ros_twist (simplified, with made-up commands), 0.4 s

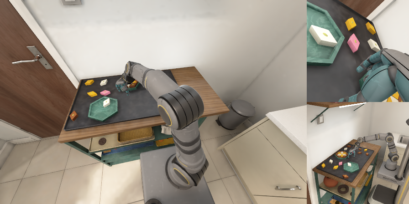R 503 239 63, -1 -1 -100, 67 74 -1, 37, tips 12 5 105, 12 74 105, 5 36 62. Base. Camera 15 145 528, 62 -12 -77, -19 -98 0

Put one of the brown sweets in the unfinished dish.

twist: {linear: {x: 0.038, y: -0.279, z: -0.001}, angular: {x: 0.00, y: -0.01, z: 0.64}}
gripper: {position: 0.037}
thumb: {thumb_x: 0.000, thumb_y: 0.000, thumb_z: 0.000}
index: {index_x: 0.000, index_y: 0.000, index_z: 0.000}
middle: {middle_x: 0.000, middle_y: 0.000, middle_z: 0.000}
cmd_vel: {linear: {x: 0.000, y: 0.000}, angular: {z: 0.000}}
